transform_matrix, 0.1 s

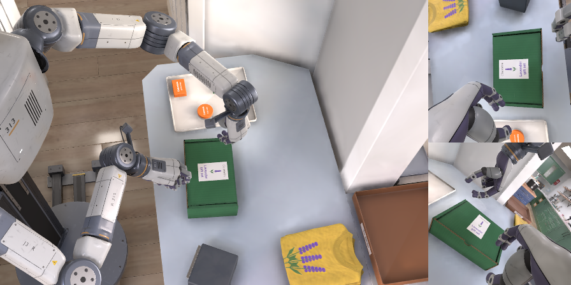R 439 93 1028, 12 3 -99, 92 37 12, 52, tips 15 13 124, 24 80 125, 6 80 126, -9 40 66, -21 39 59. L 522 296 1034, -58 37 -72, -61 40 69, 35, tips 15 -21 124, 24 -72 126, 6 -72 125, -10 -40 66, -21 -39 59. Base. Camera 717 -521 2443, -12 47 -87, 96 28 2
right matrix: -0.374 0.920 0.118 0.439 0.927 0.373 0.031 0.093 -0.016 0.121 -0.992 1.028; gripper: 0.052; thumb: 0.015 0.013 0.124; index: 0.024 0.080 0.125; middle: 0.006 0.080 0.126; ring: -0.009 0.040 0.066; little: -0.021 0.039 0.059
left matrix: -0.544 -0.606 -0.580 0.522 -0.839 0.397 0.372 0.296 0.005 0.689 -0.725 1.034; gripper: 0.035; thumb: 0.015 -0.021 0.124; index: 0.024 -0.072 0.126; middle: 0.006 -0.072 0.125; ring: -0.010 -0.040 0.066; little: -0.021 -0.039 0.059
base: 0.000 0.000 0.000

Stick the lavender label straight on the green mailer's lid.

done
